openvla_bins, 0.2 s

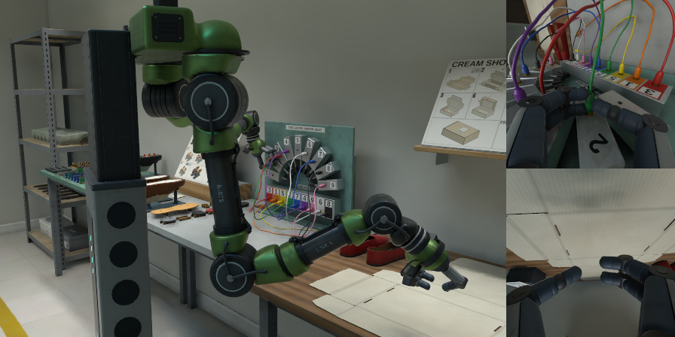R 413 265 1039, 43 73 54, -70 -12 71, 23, tips 0 -20 130, 12 20 130, -12 20 130. L 86 -10 2026, 58 73 -37, -35 63 69, 4, tips 0 10 126, 12 -11 131, -12 -11 131. Base. Camera 564, -1 -99 -17

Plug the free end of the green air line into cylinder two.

128 128 128 128 128 128 46 128 128 128 128 128 128 128 128 128 126 128 127 128 128 128 0 128 128 128 128 128 128 128 128 128 128 128 128
